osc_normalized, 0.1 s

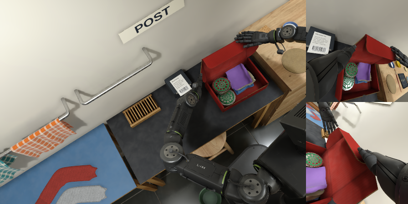R 522 -360 201, 33 23 -91, 76 51 41, 26, tips 47 87 63, 22 121 81, 4 129 85, -14 122 82, -33 103 72. L 516 -75 223, -43 -85 -29, -81 22 54, 27, tips 47 -87 62, 24 -123 78, 4 -130 84, -15 -122 81, -33 -104 71. Base. Camera 138 340 1502, 38 -10 -92, -67 -72 -19

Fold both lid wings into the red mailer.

[0.000, 0.000, 0.000, 0.000, 0.000, 0.000, 0.74, 0.000, 0.000, 0.000, 0.000, 0.000, 0.000, 0.000, -0.007, 0.006, 0.000, 0.000, 0.000, 0.000, 0.000, 0.000, -0.011, -0.010, -0.002, 0.001, 0.001, 0.014, 0.39, 0.000, 0.000, 0.000, -0.007, 0.001, 0.000, -0.001, -0.005, -0.008, 0.000, 0.000, 0.000, 0.000, 0.000, 0.000, 0.000, 0.000, 0.000]
